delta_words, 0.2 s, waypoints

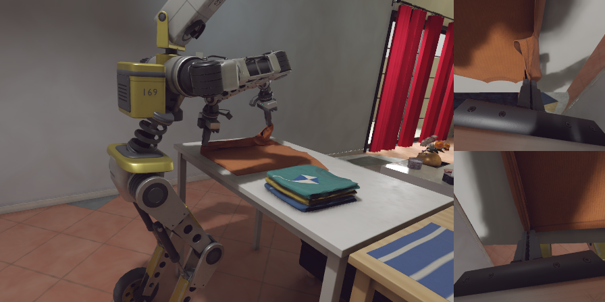R -75 315 1215, -14 97 22, 52 26 -81, 3. L 221 241 1400, 23 94 25, -42 -13 90, 2. Base. Camera 1130, 2 28 96, 100 -6 0

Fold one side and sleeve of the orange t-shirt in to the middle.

R right 4 down 2 near 7 tipaway 2 tipleft 2 open 2 L right 10 down 2 near 20 tipaway 3 cw 1 close 2 B500500500
